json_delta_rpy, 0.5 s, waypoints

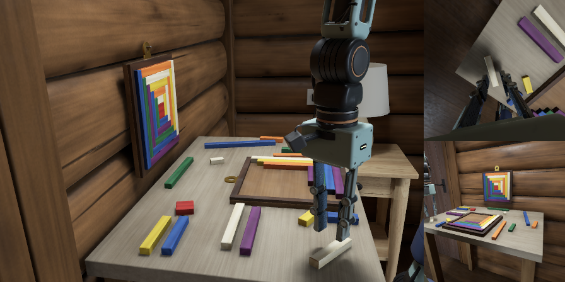R 325 200 60, -1 0 -100, 81 -59 0, 32. Base. Camera 375 802 403, 24 -92 -30, -97 -24 -5

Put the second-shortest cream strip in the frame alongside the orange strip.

{"arm": {"position": {"x": -0.7, "y": 8.3, "z": -2.9}, "rotation": {"roll": 0.4, "pitch": -0.6, "yaw": -0.7}}, "base": {"forward": -0.1, "left": -0.1, "turn_left": 0.0}}
